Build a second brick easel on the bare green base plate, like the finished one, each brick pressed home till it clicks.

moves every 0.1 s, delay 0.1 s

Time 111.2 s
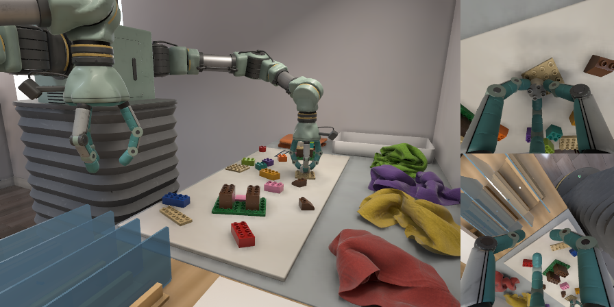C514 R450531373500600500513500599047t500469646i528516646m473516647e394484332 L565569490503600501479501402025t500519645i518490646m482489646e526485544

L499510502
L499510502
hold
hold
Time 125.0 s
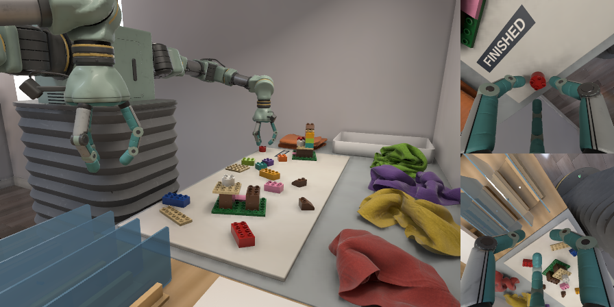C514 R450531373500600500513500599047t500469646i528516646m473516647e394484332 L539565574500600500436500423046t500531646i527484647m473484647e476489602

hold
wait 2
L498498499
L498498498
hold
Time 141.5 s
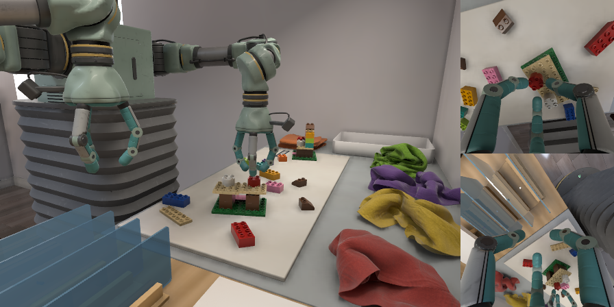C514 R450532373500600500513500599047t500469646i528516646m473516647e394483332 L517551426500600500484500401032t500524646i521488646m479488647e526479495

L497499488t500496500i497502500m504502500
L498499488499499500500t500496500i496502500m504503500
L498499491t500496500m504503500
L499499493t500496500i496502500m504503500
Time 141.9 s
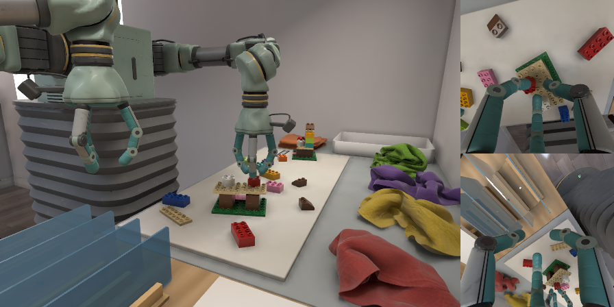C514 R449532373500600500513500599047t500469646i528516646m473516647e394483332 L516552422500600500485500401022t500519646i517490646m484491647e525480491

L499503497t500496500i496502500m504502500
L499507500t500496500m505502500
L499510502t500496500i496502500m505502500
L499511501t500496500i496502500m505503500
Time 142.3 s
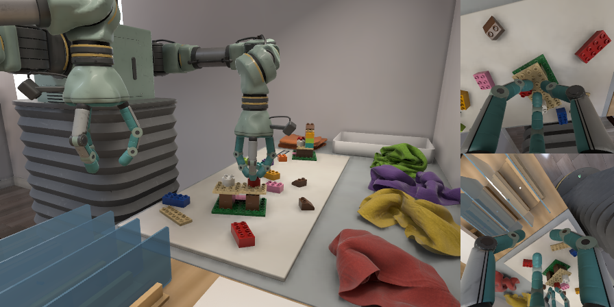C514 R450532373500600500513500599047t500469646i528516646m473516647e394483332 L516554421500600500486500401012t500514646i513492646m489493647e524481490

L500511501t500496500i496502500m505503500
L500511501t500496500i496502500m505503499
L500510502t500496500i496502500m505503499
L499510503t500496500i496503500m503502500
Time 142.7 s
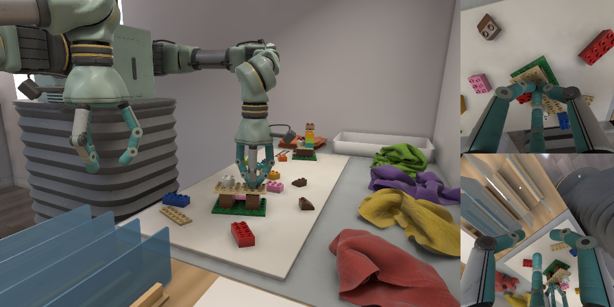C514 R450532373500600500513500599047t500469646i528516646m473516647e394483332 L516558421500600500485500401002t500509646i509494647m494496647e524484489

L499510503t500496500i496503500
L499514505t500496501i495503500
L499516505t500494497i492504496m508505495
L499518505t500483490i479512485m522513484
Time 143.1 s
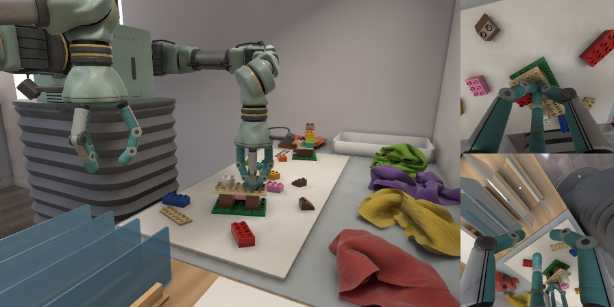C514 R449531373500600500513500599047t500469646i528516646m473516647e394483332 L516559420501600498485499401000t500507647i507496647m495497647e524485490

L499519505t500473481i468519471m533519470
Lt500471479i466520468m535520466
L499517507i467519469
Lt500473481
hold
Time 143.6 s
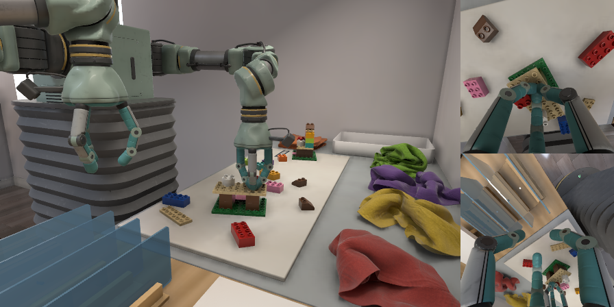C514 R449532373500600500513500599047t500469646i528516646m473516647e395484332 L516559420501600498485498401000t500505645i505497646m496497646e524486490

hold
L499519508
L499521508
L499523509
L499524509
L499525509
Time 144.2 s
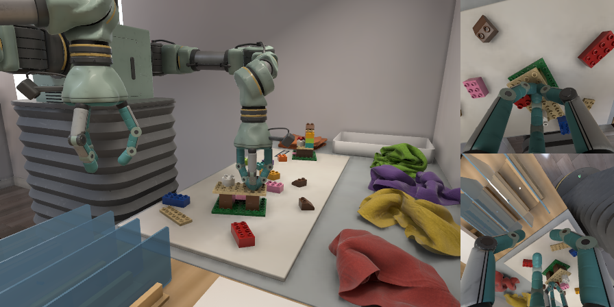C514 R449531373500600500513500599047t500469646i528516646m473516647e395484332 L516560420501600497485497401000t500505645i505497646m496497646e525486490

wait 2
L499509505t500478484i471517474m530518472
L499494502t500496495i489507490m511507489
L499488502503499501500t500517501i513493500m486493499
L499483503501497500500t500522501i522487501m477487500
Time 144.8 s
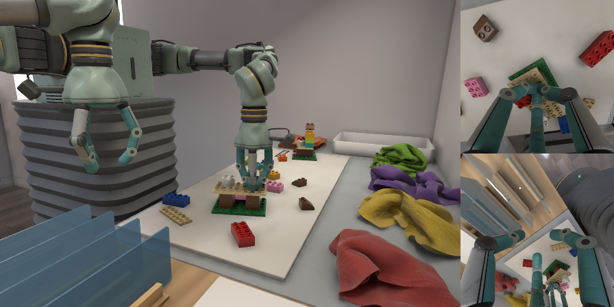C514 R450532373500600500513500599047t500469646i528516646m473516647e395484332 L516559420500600499486499401000t500508645i506497645m495497645e524484489

L499481511500493500500t500521502m479487502
L501483520500487500500t500513501
L504487532500480500500
L507492540500473500500
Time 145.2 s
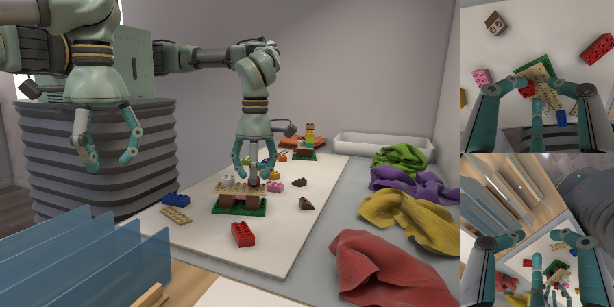C514 R449531373500600500513500599047t500469646i528516646m473516647e394483332 L517553424500600500496500400045t500530646i526485646m474485646e526481495

L508498547500468500500
L508501550500466500500
L508503551500466500500
L507503551501465501500
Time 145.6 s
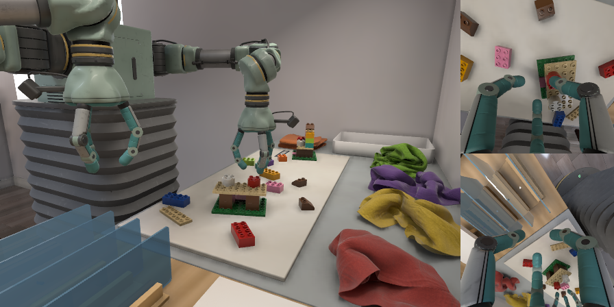C514 R450532373500600500513500599047t500469646i528516646m473516647e394483332 L520553441500600500535499406047t500531647i528484646m473484647e529483512

L507503551501465501500
L507504551500465500500
L508504551500466500500
L508505551500465500500
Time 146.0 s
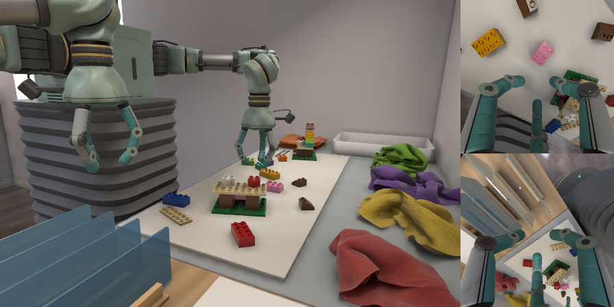C514 R450532373500600500513500599047t500469646i528516646m473516647e394483332 L522554459500600500571500430047t500531647i528484646m473484647e529486531

L508507551501465500500
L508508550500465500500
L508509550500466500500
L508509550500466500500
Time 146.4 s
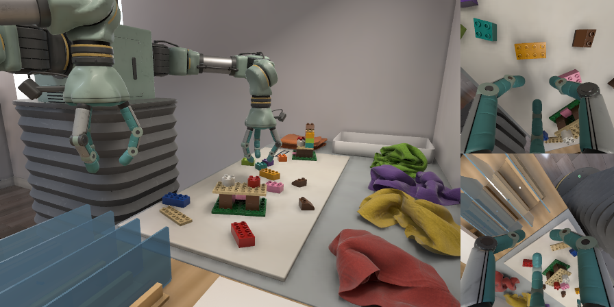C514 R450531373500600500513500599047t500469646i528516646m473516647e394484332 L526557477500600500594500467047t500531647i528484646m473484647e524489549

L507510549501467500500
L506511547501468500500
L506511542500471500500
L506510536500475500500
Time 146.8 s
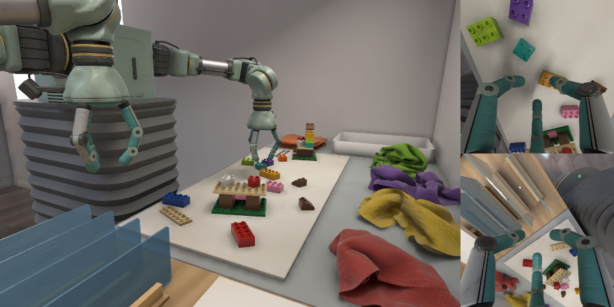C514 R450531373500600500513500599047t500469646i528516646m473516647e394484332 L528561495500600500600500508047t500531647i528484646m473484647e517492565

L505509529500480500500
L503507523500484500500
L502504516500489500500
L501502511500493500500
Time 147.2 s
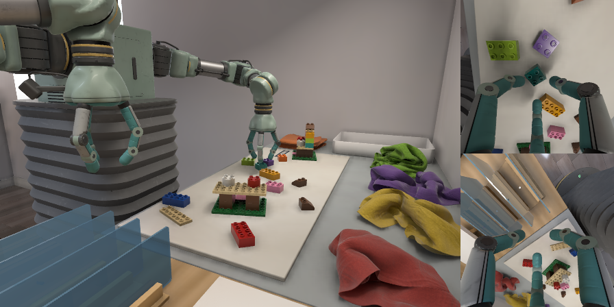C514 R450531373500600500513500599047t500469646i528516646m473516647e394484332 L530565505500600500594500533047t500531647i528484646m473484647e512493572

hold
hold
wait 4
L498499499
hold
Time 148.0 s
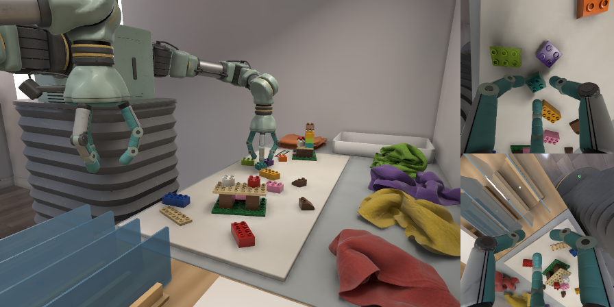C514 R450531373500600500513500599047t500469646i528516646m473516647e394484332 L531565507500600500593500537047t500531647i528484646m473484647e511493573

hold
hold
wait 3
L499502500
L499505500
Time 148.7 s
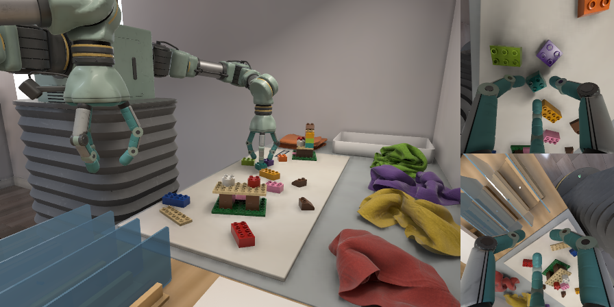C514 R450531373500600500513500599047t500469646i528516646m473516647e394484332 L530565506500600500593500537047t500531647i528484646m473484647e511493573

L499509500500499499500
L500511501
L499511501
L499509501
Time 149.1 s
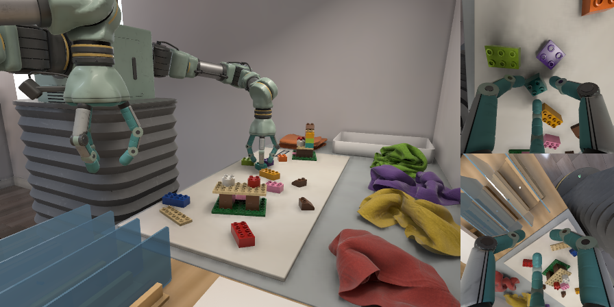C514 R450531373500600500513500599047t500469646i528516646m473516647e394484332 L531569507500600500593500537047t500531647i528484646m473484647e511495573

L499505500
hold
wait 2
Lt500495500i493504500m507504500
Li491505500m508505500
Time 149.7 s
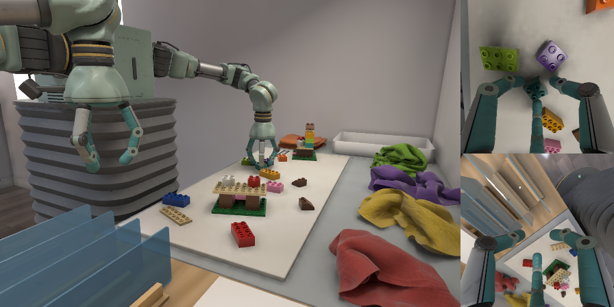C514 R450531373500600500513500599047t500469646i528516646m473516647e394484332 L531571506500600500593500537047t500531647i528484646m473484647e511496573

Lt500495500i496502500m504503500
Lt500495500i498501500m502501500
Lt500495500i500499500m500499500
Lt500498499i495502498m505502498
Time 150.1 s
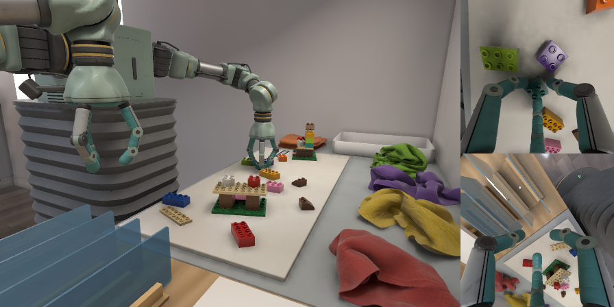C514 R450531373500600500513500599047t500469646i528516646m473516647e394484332 L531571506500600500593500537035t500524647i523487647m477487647e511496573

Lt500495497i488506495m511506495
Lt500490495i482510491m518510491
Lt500488494i479511489m522511489
hold
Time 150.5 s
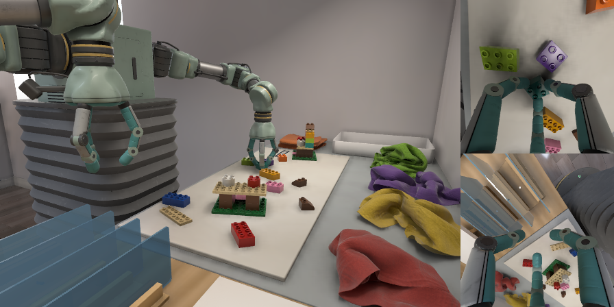C514 R450531373500600500513500599047t500469646i528516646m473516647e394484332 L531571506500600500593500537029t500521645i521490646m479490646e511496573

L499496499i479509490
L498492497m520509490
L495487490500502500500
L491484481500504500500
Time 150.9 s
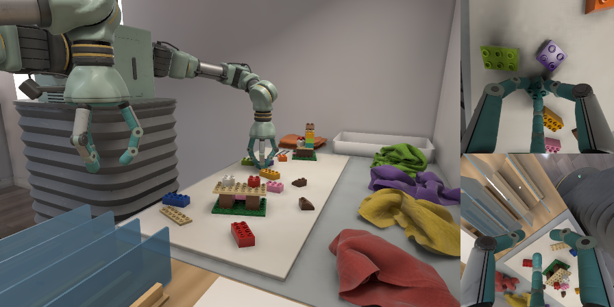C514 R450531373500600500513500599047t500469646i528516646m473516647e394484332 L530570506500600500593500537029t500520644i521490646m479490646e512495572

L486482469500506500500
L483481460500507500500
L480480454500508501500
L480480451500509501500
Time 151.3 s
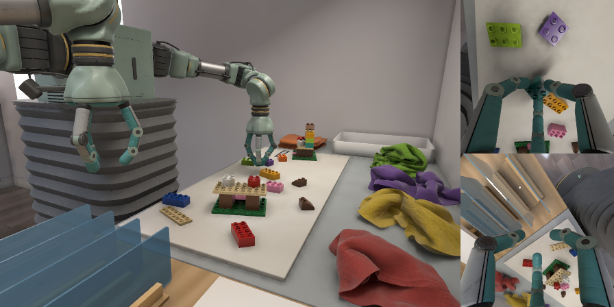C514 R450531373500600500513500599047t500469646i528516646m473516647e394484332 L526564494500600500595500530029t500520644i521490646m479490646e518495562

L479482450500509501500
L478483450500509500500
L478485450500509500500
L478485450500509500500
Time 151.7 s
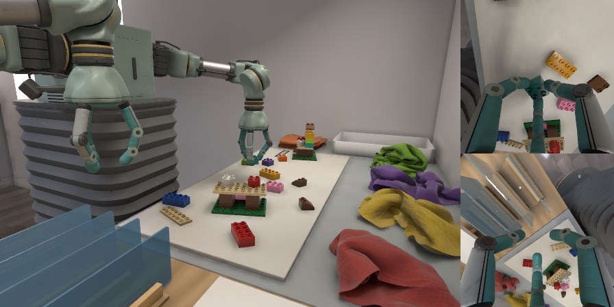C514 R450532373500600500513500599047t500469646i528516646m473516647e394484332 L518557476500600500598500519029t500520644i521490646m479490646e525494543

L479487450500509501500
L479488450499509501500e508493442
L478490450499509501500t500490496i479508490m521508490e505495444
L478491450499509500500
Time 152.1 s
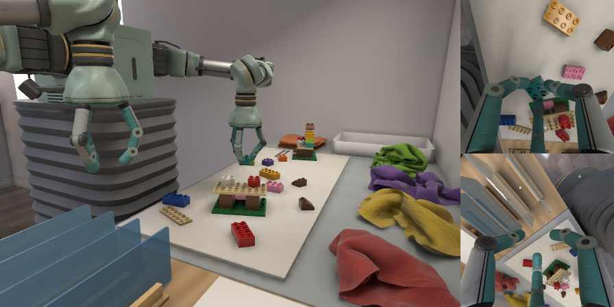C514 R450532373500600500513500599047t500469646i528516646m473516647e394484332 L511553458499600500600501508029t500520644i521490646m479490646e529492523

L478492450500510500500
L479492450500510500500
L480494453499509500500
L481496457499508500500
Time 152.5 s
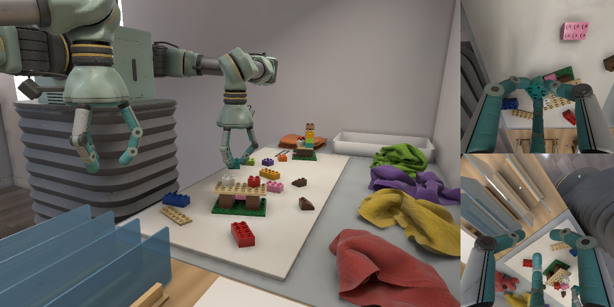C514 R450532373500600500513500599047t500469646i528516646m473516647e394484332 L503551439499600501600501496029t500521645i521490646m479490646e528491502

L484498464499506500500
L487500471499505500500
L490501479499504500500i478507490
L493502486
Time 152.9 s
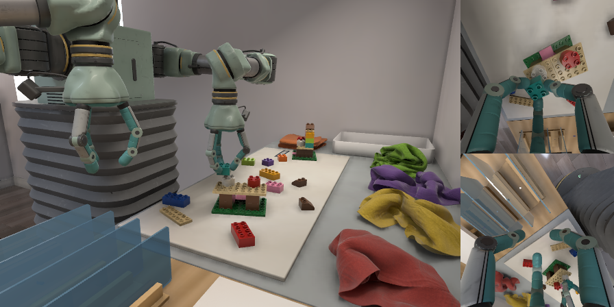C514 R449532373500600500513500599047t500469646i528516646m473516647e394484332 L498550425499600500599501488029t500521645i521490646m479490646e524491490

L496501493500502500500
hold
hold
hold
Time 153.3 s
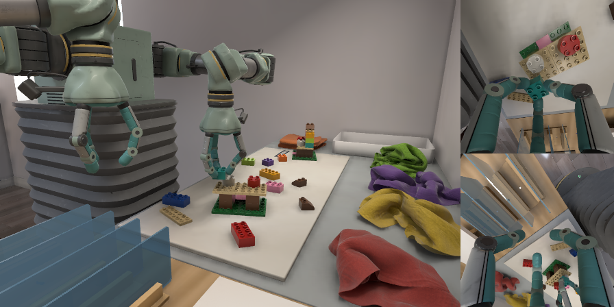C514 R450532373500600500513500599047t500469646i528516646m473516647e394484332 L496551422499600500599501486029t500520644i521490646m479490646e523491487

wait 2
L500499502m522507490
L500499503
hold
L500499502
hold
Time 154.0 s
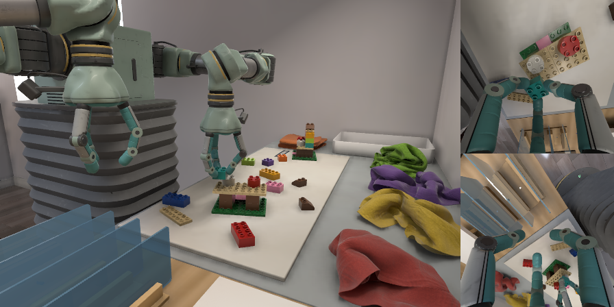C514 R450532373500600500513500599047t500469646i528516646m473516647e394484332 L497551423499600500599501486029t500520644i521489646m479490646e524491488

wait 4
L499501501
L499504501
L499508501500500501500
L499510501
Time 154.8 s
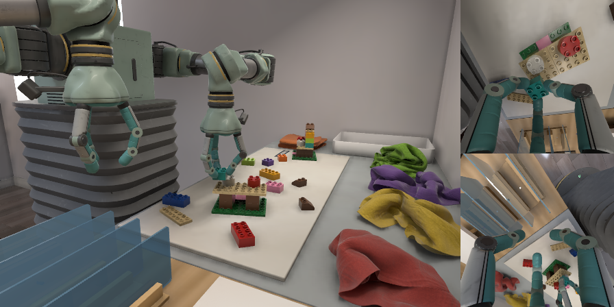C514 R450532373500600500513500599047t500469646i528516646m473516647e394484332 L497552423499600500599501486029t500520644i521489646m479490646e523492488

L499510501
L500508501
L500504501
Lt500491496i477507489m523507489
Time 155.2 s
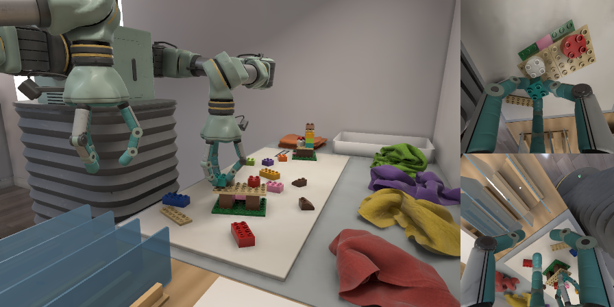C514 R450532373500600500513500599047t500469646i528516646m473516647e394484332 L497556422498600501599502486029t500520644i521489646m479490646e523494488

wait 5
L499499502
hold
L500500502
L500501502
L500502502
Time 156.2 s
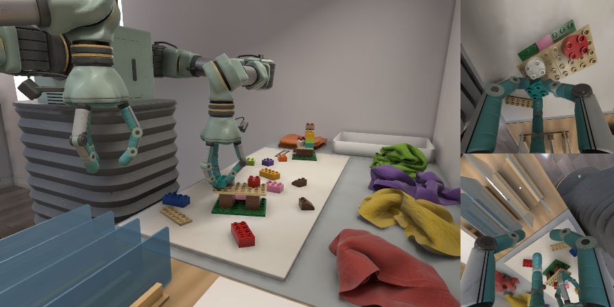C514 R450532373500600500513500599047t500469646i528516646m473516647e394484332 L497557423498600500599502486029t500520644i521489646m479489646e523494488

L499503502
L499504502
L500505502
L500505502
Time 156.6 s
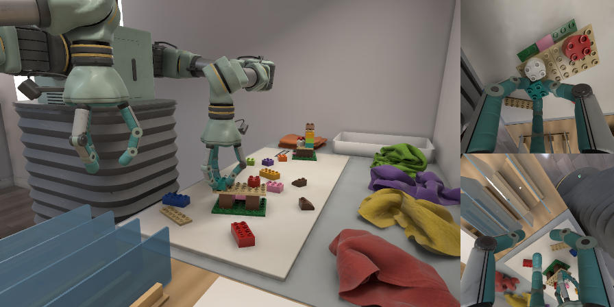C514 R449532373500600500513500599047t500469646i528516646m473516647e394484332 L496558423498600500599502486028t500520644i521489646m479489646e523495488

L500508502
L500510503
L501510503t500493497i477507489
hold
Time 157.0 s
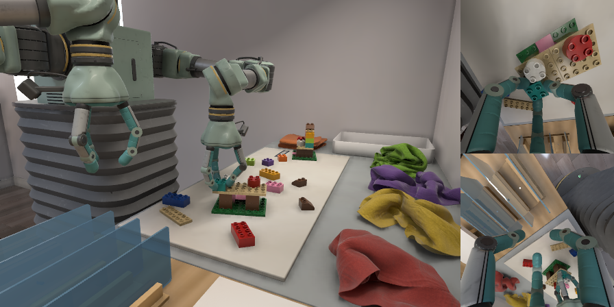C514 R449531373500600500513500599047t500469646i528516646m473516647e394484332 L497559423498600500599502485028t500519644i521489645m479489645e523496488

Lt500490496i480510490m520511490
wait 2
L500503502t500495498i490505496m511505496
L500499502t500501500i500500501m501500500
L500498501t500502500i501499500m499499500
